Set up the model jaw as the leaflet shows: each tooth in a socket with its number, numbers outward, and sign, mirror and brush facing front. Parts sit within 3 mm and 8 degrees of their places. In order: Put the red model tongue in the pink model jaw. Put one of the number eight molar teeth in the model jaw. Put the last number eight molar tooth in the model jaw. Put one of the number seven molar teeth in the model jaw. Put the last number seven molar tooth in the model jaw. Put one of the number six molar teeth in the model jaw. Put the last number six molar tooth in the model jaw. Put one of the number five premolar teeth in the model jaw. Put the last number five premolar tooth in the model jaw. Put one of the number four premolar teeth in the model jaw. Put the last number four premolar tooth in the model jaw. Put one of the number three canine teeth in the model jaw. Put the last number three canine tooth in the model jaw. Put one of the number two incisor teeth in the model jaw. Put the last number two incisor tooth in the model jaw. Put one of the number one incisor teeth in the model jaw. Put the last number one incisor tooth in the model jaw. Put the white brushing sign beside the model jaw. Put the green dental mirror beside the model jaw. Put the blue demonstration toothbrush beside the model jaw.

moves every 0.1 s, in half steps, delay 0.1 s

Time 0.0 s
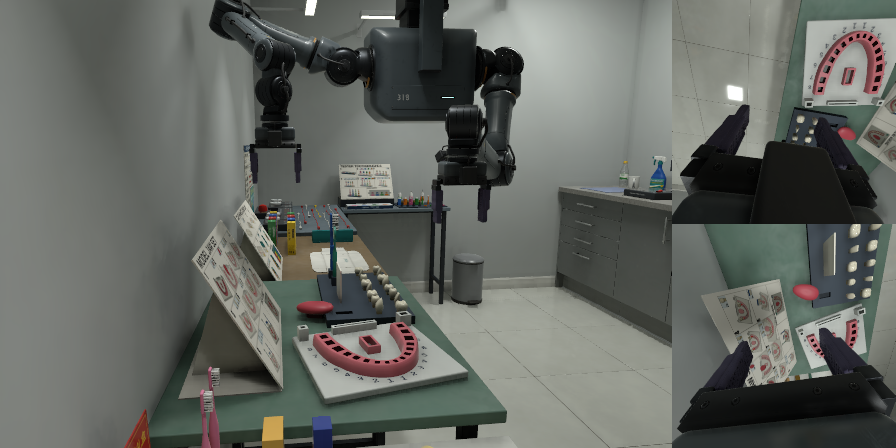C510 R463522528500600500599500511094e427413580 L569542498500600500401500489094e612517571

hold
B501502499
B504507495
B508513489
B513520484
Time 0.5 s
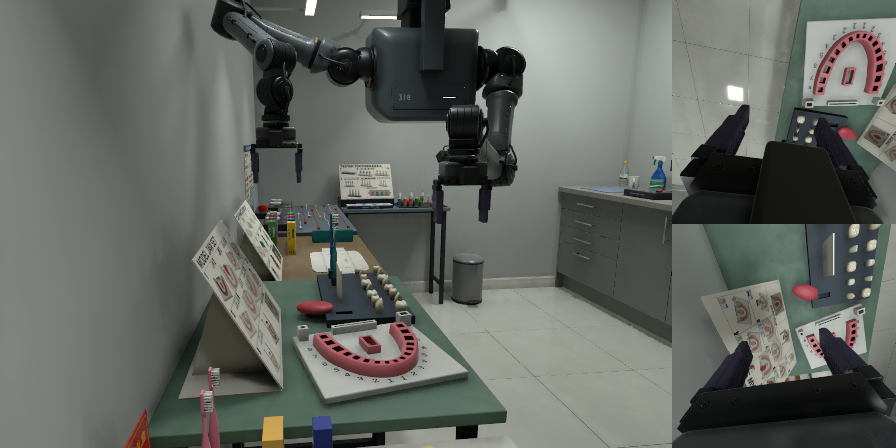C510 R464522529500600500600500510094e429413581 L570542497500600500400500491094e614517569

B517526480
B521532475
B525537470
B528541467
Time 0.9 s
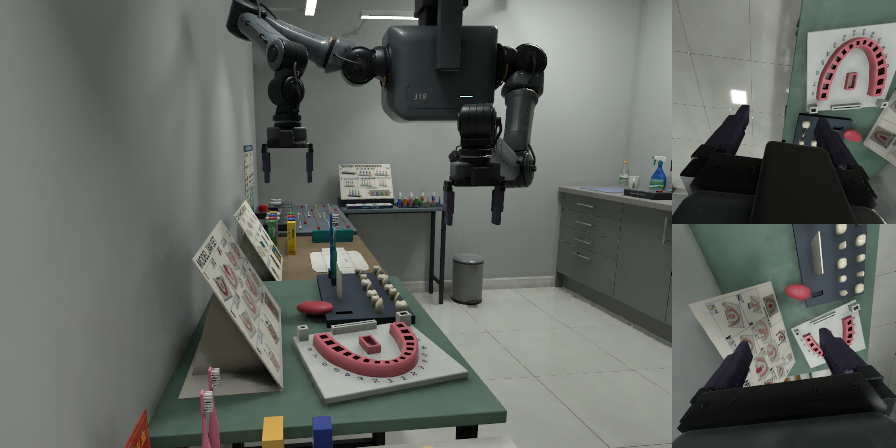C510 R473522529500600500600500502094e442413583 L576542489500600500400500498094e625517558

B530545464
B533549460
B535552458
B537555456
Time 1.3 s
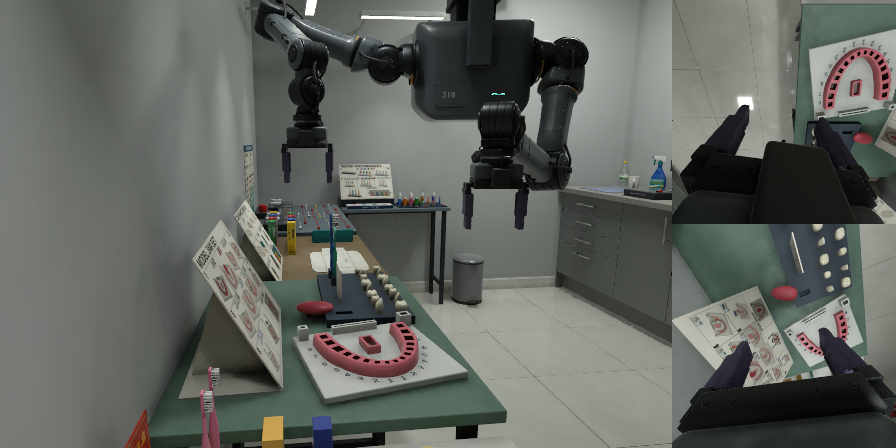C510 R486522528500600500599500490094e462413586 L583542476500600500401500511094e641517538

B538556455
B539557454
B539557454
B539557454
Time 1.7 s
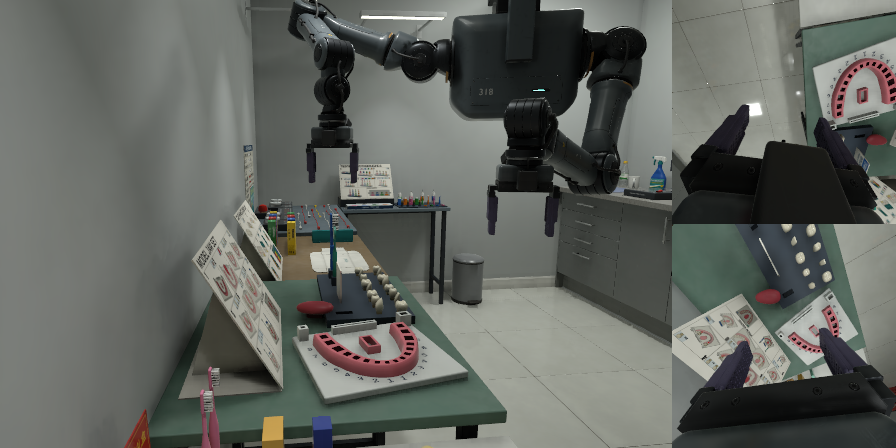C510 R501522525500600500597500476094e486413585 L590542459500600500403500525094e656517513

B538555456
B536553457
B534550459
B532548461
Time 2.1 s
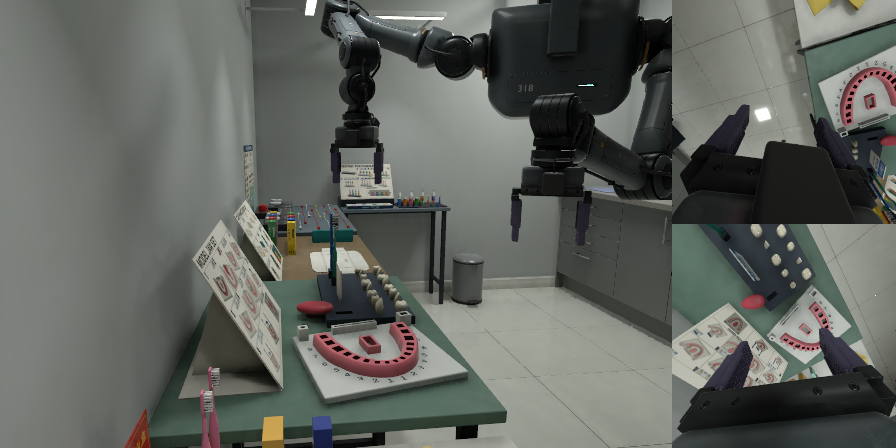C510 R515522520500600500593500463094e508413582 L594542443500600500407500538094e667517487

B529544465
B526539469
B522534473
B518528477
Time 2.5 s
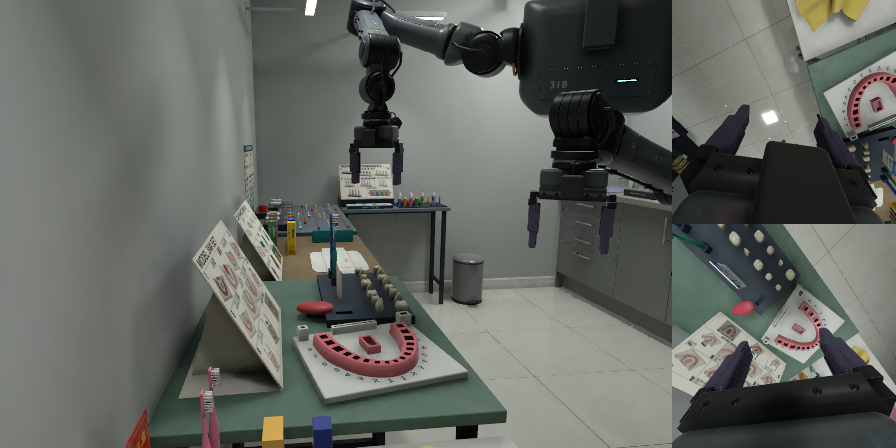C510 R525522514500600500589500454094e524413578 L596542430500600500412500547094e673517467

B515523482
B511517487
B506510492
B502504497
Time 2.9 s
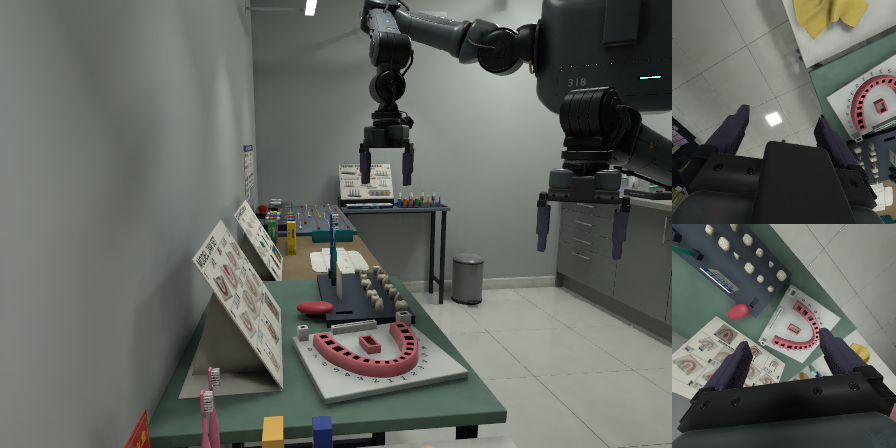C510 R529522512500600500587500450094e531413575 L597542425500600500414500550094e675517458

hold
hold
hold
hold
R487522507500492500478
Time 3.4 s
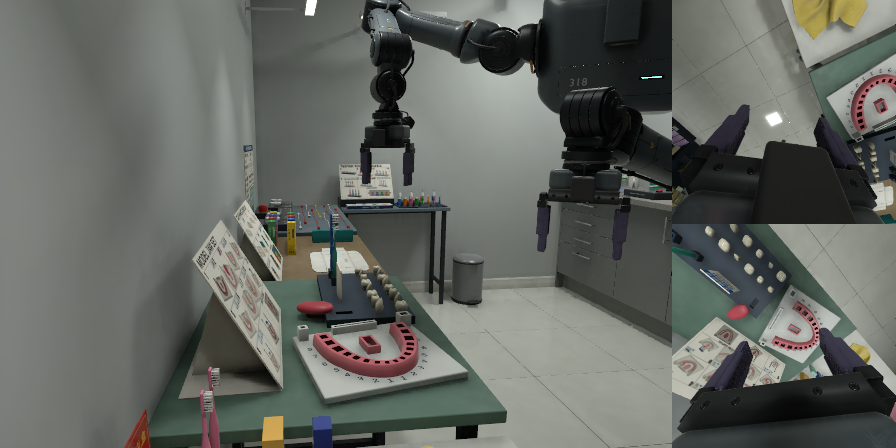C510 R529522512500600500586500450094e531413575 L597542425500600500414500550094e675517458

R474542514500482500500
R473550514498474498500
R473550514498468498500
R471548515498466500500
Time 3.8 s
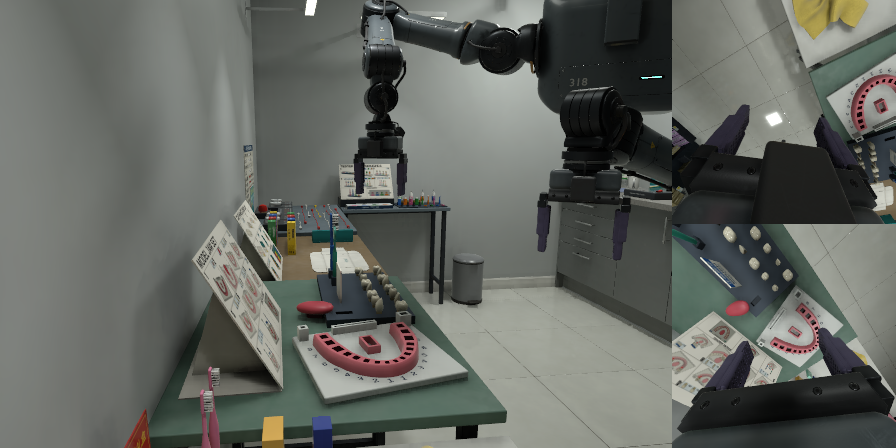C510 R524531515501600499593499464077e529418575 L597542425500600500414500551094e675517458

R473548514498464500500
R473548514498464500500
R473548514498466500500
R472548513498466500500
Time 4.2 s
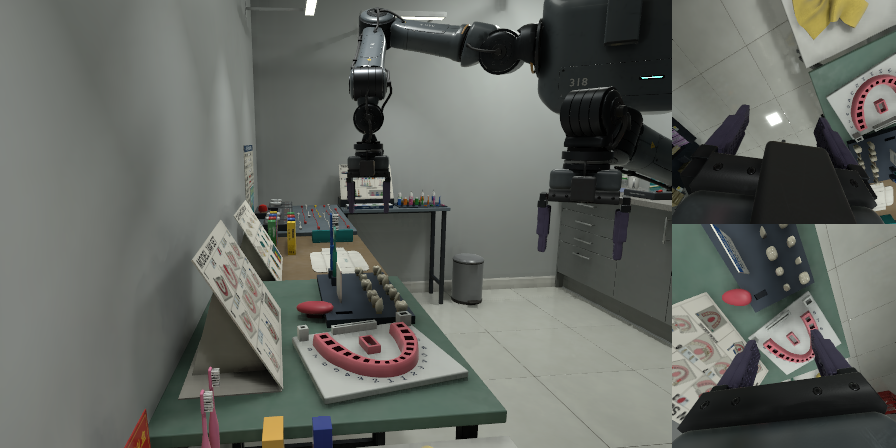C510 R518542518502600498600498491072e527425575 L597542425500600500414500551094e675517458

R473548514498464500500
R473548514498464500500e494530499
R471548515498466498500
R472548513498466498500
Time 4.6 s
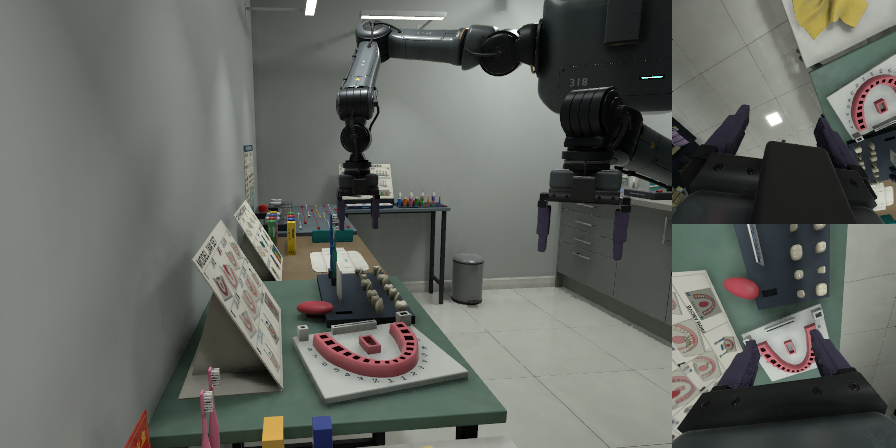C510 R512553522503600497598498519072e526433575 L597542425500600500414500550094e675517458

R472548513498464500500
R473548514498464500500
R471548517498466500500
R471548517498466500500
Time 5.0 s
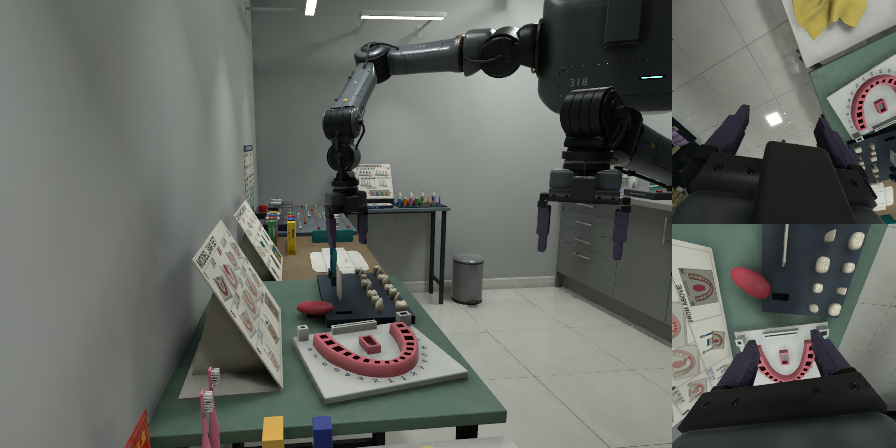C510 R505563525504600496590498544072e528451581 L597542425500600500414500550094e675517458

R473548514498464500500
R472548513498464500500
R472548513498464500500
R473550514498464500500
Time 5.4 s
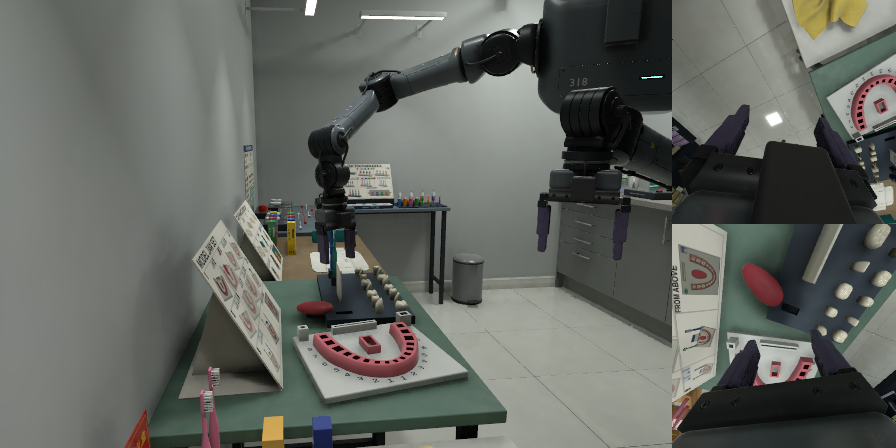C510 R499574528506600496574498567072e531467581 L597542425500600500414500551094e675517458

R473548514498464500500
R473548514498464500500
R471548515498466500500
R473548514498466500500
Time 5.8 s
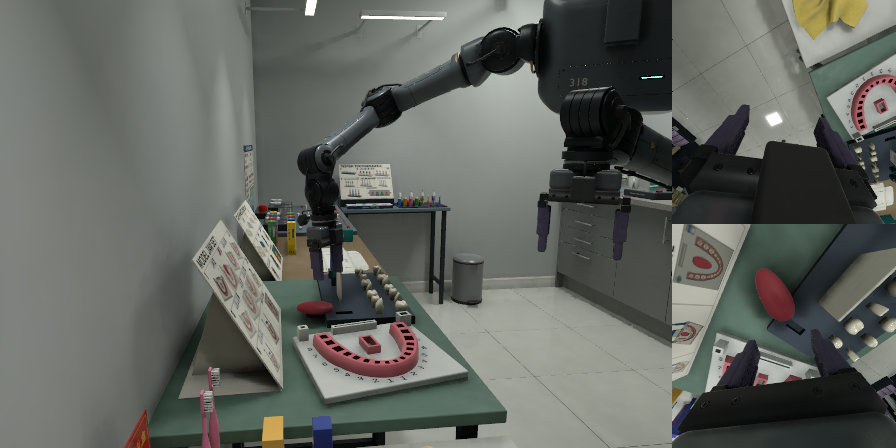C510 R493585532508600496553499585072e532477575 L597542425500600500414500551094e675517458

R474550514498466500500
R478550513500470502500
R483546508500476502500
R491528504498486500500
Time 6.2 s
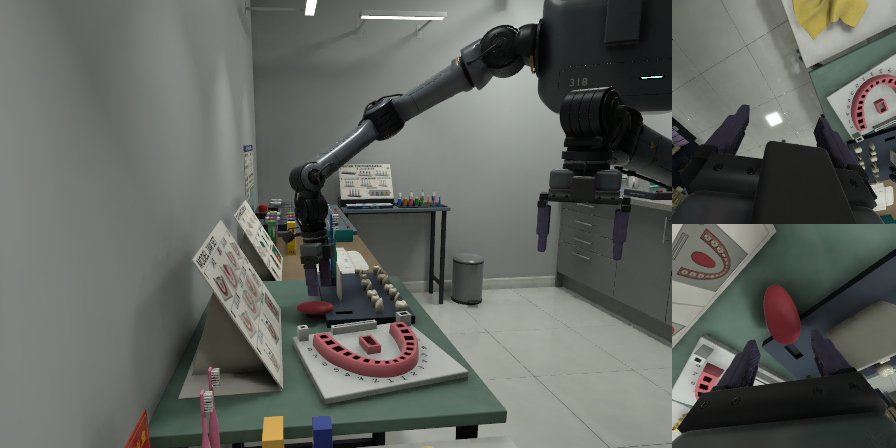C510 R488596535508600497531500595072e533485566 L597542425500600500414500551094e675517458

hold
hold
hold
R498522500502500498500
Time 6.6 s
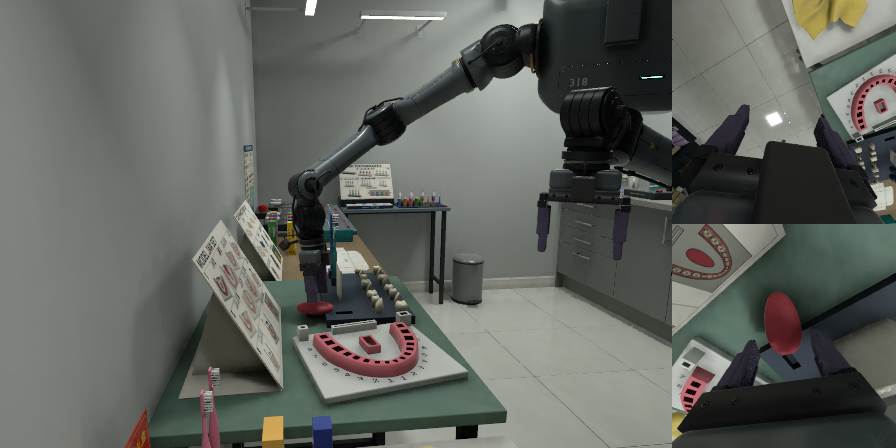C510 R487599535509600497527501596072e533485565 L597542425500600500414500551094e675517458

R498542500501502496500
R502542498499502496500
R498530500499500496460
R497516503500500498460
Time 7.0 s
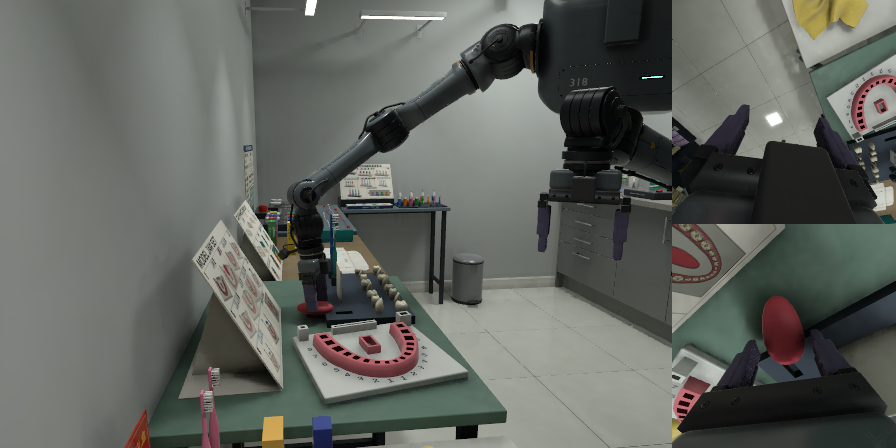C510 R487606535512599497528500596072e534492550 L597542425500600500414500550094e675517458

R500506498500500500460
hold
R500500500500500500460
R498500500500500500460
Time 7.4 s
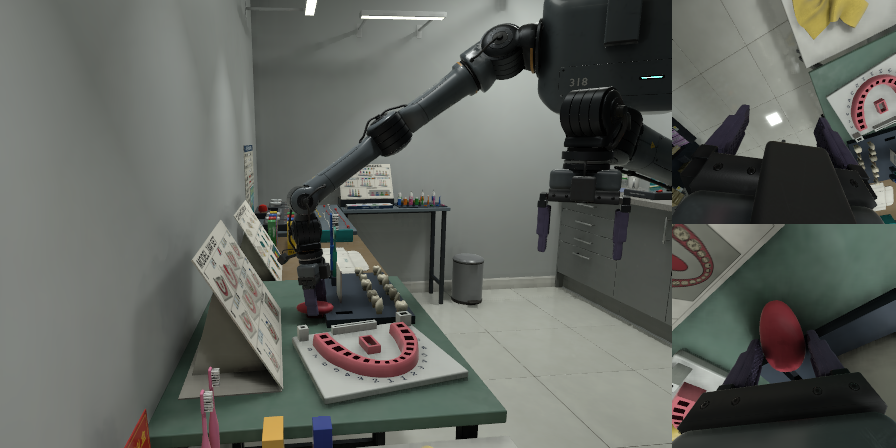C510 R487608535512599497528500596056e534492548 L597542425500600500414500551094e675517458

R498500500500500500490
R500500500500500500490
R502500500500500500490
hold
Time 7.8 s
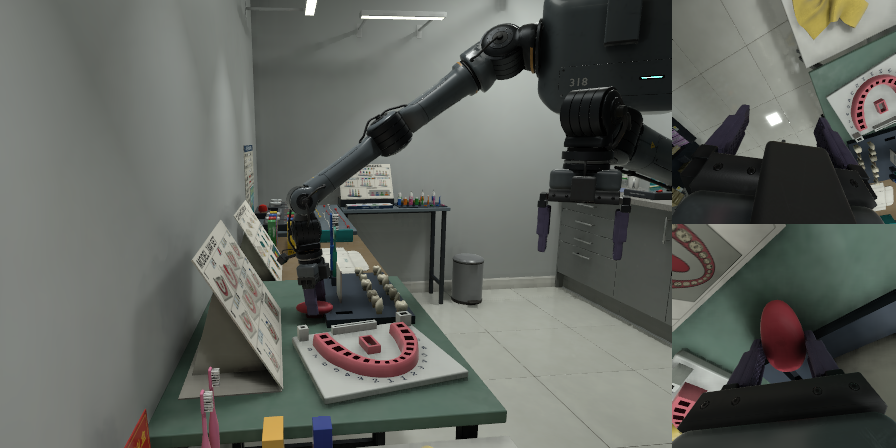C510 R486608535512599496528500596055e534492547 L597542425500600500414500550094e675517458

hold
hold
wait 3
R503476495500496500500
R506452490500488500500e496476583
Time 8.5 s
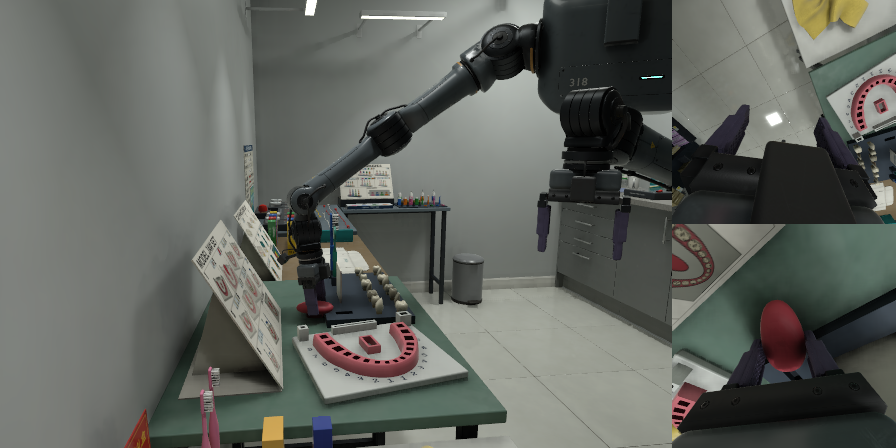C510 R487607535512599496527500596055e534491552 L597542425500600500414500551094e675517458

R508452488498476502500
R513468476497468503500
R518480469498464500500
R518486469498462500500
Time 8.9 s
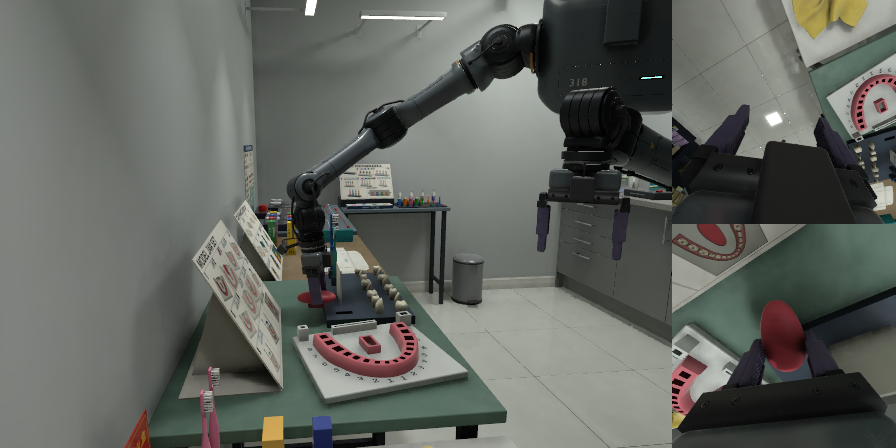C510 R489599531511599498507501600055e533486562 L597542425500600500414500551094e675517458

R518490469498462502500
R518492471498464502500
R518494469498464500500
R517494467498462500500
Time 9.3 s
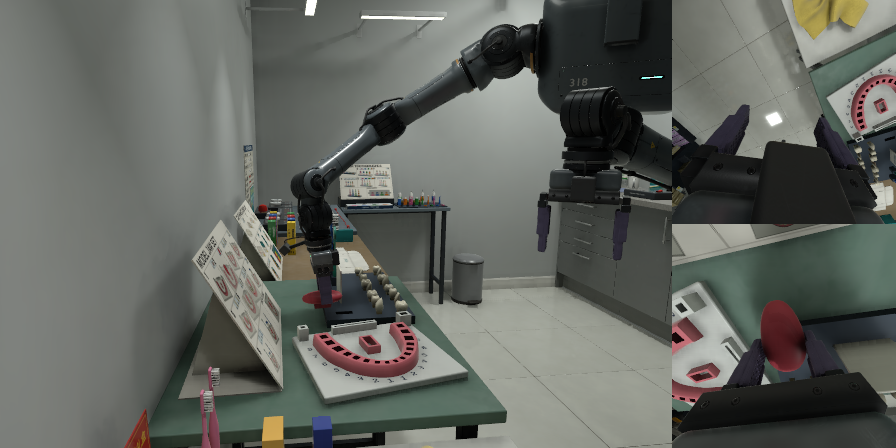C510 R493596524510600500478502598055e532485562 L597542425500600500414500551094e675517458

R520496469498462502500
R520496469497464503500
R520498469496464501500
R517498467498464500500
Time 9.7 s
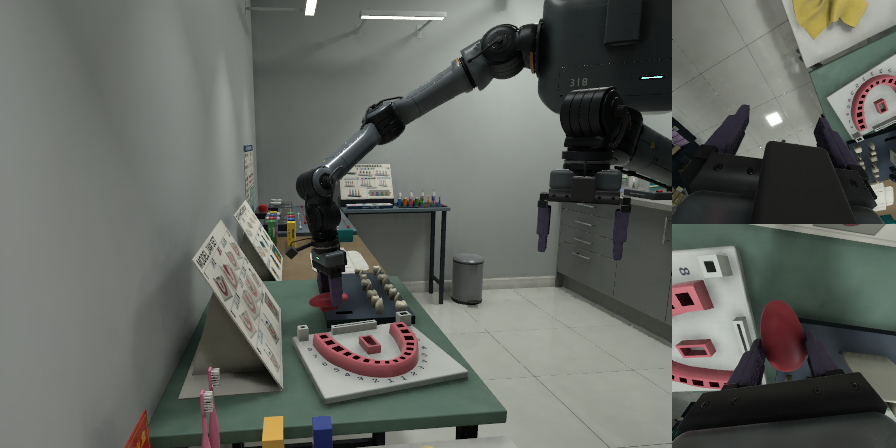C510 R497596517508600501451504587055e532485561 L597542425500600500414500551094e675517458

R517496467498462502500
R518496469498462502500
R518496471498464502500
R517496467498464502500
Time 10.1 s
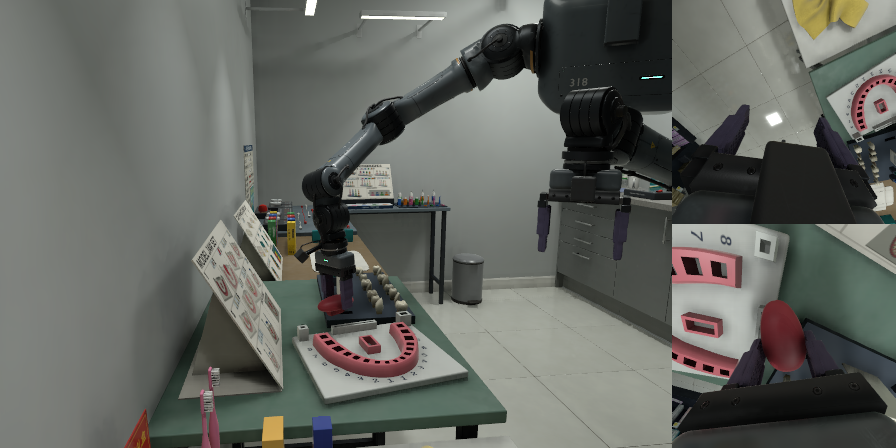C510 R501595510507600502428503569055e531485559 L597542425500600500414500551094e675517458

R517496467498462500500
R520498469498462500500
R520498469497464503500
R519496467497464503500
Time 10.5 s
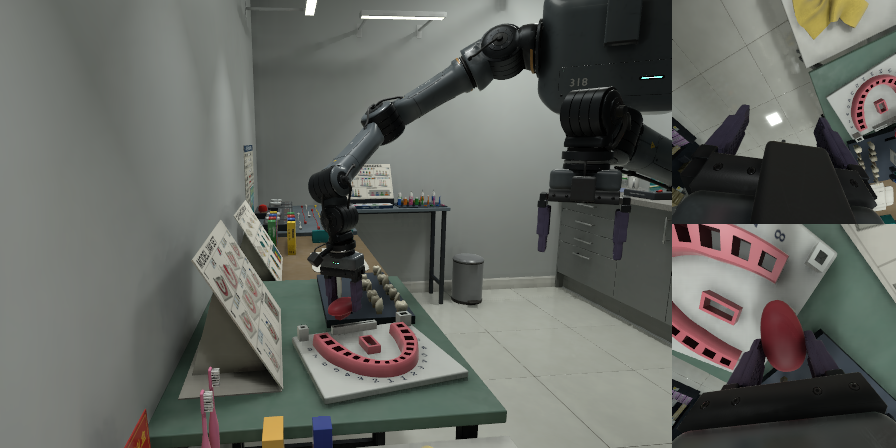C510 R506595503505600502411503545055e531485556 L597542425500600500414500551094e675517458

R517496467498464502500
R518496469498462500500
R518496469498462500500
R518498469498464502500
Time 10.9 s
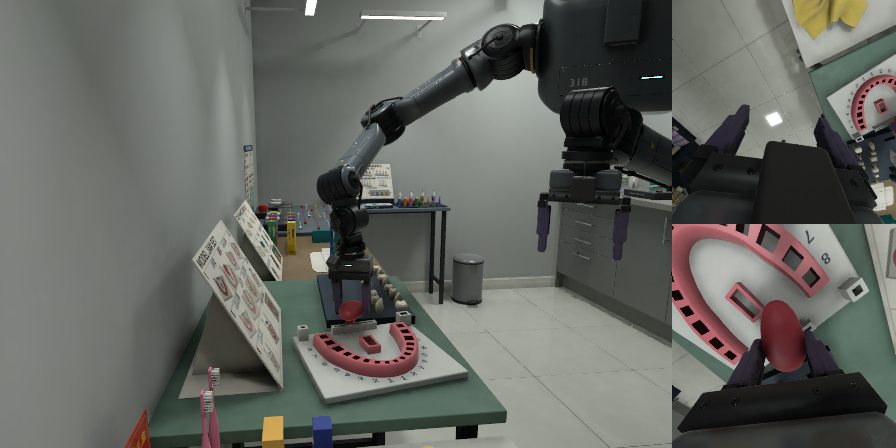C510 R510594496503600501402503518055e531486553 L597542425500600500414500550094e675517458

R519498465498464502500
R519498467498462502500
R517500467497464503500
R518506469498466500500
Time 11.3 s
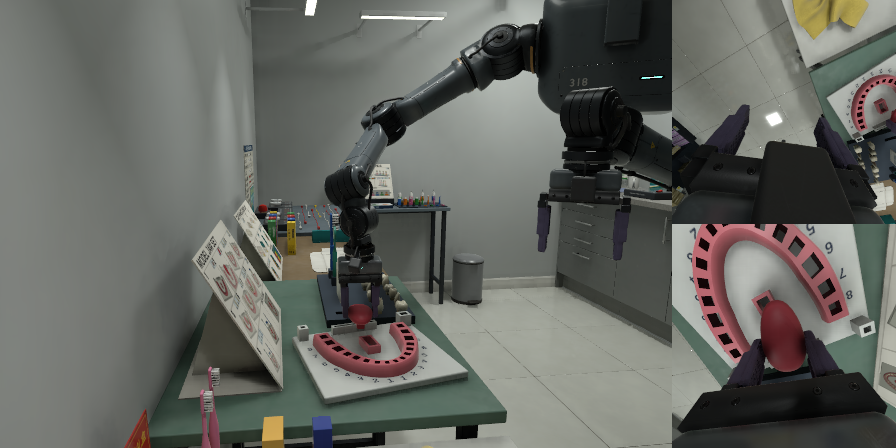C510 R514594488501600500401501489055e531487549 L597542425500600500414500551094e675517458

R517518474498470500500
R512528481498478502500
R506520490
R500506498500498500500
